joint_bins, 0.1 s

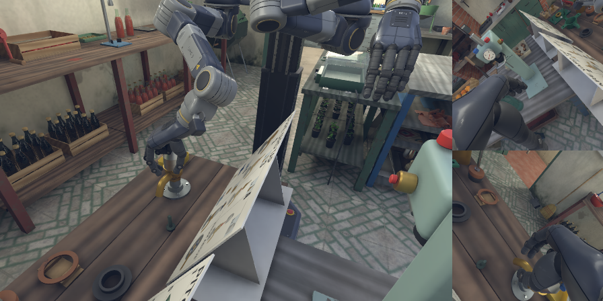R joints -4 97 -120 47 83 -89 117, 627 -93 154, -1 0 -100, 40 -92 0, 26, tips 15 26 124, 23 67 125, 6 67 125, -10 40 66, -21 39 60. L joints -37 107 59 113 -81 -104 -74, 422 294 374, 0 0 -100, -100 0 0, 96, tips 15 12 123, 21 -106 124, 4 -106 125, -13 -107 122, -28 -104 102. Torso joints 600. Base. Camera 1022 224 546, -76 -32 -56, -41 91 4

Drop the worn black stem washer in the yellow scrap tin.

124 120 128 117 122 140 115 69 128 128 128 128 128 128 128 128 128 128 128 128 128 128 128 128 128 128 128 128 128 128 255 128 128 128 128 128 128 128 128 128 128 128 128 128 128 128 128 128 128 128
